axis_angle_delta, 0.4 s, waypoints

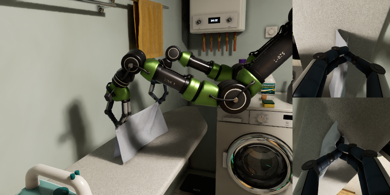R 703 41 1027, 0 0 -100, -82 -57 0, 0, tips 0 -7 141, 12 2 141, -12 1 146. L 702 418 1027, 0 0 -100, 100 0 0, 0, tips 0 15 142, 12 7 143, -12 7 143. Camera 219 1182 1318, 43 -88 -22, -90 -43 -4

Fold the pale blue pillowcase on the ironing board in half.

right position: 2.1 -3.6 1.7; rotation: 0.18 -0.21 -0.96 3.0; thumb: 0.0 2.1 -1.2; index: 0.0 -1.1 -0.6; middle: 0.0 -2.5 -1.5
left position: 2.2 -3.5 1.7; rotation: -0.19 -0.98 -0.02 1.0; thumb: 0.0 -2.3 -1.1; index: 0.0 1.7 -1.1; middle: 0.0 1.7 -1.1
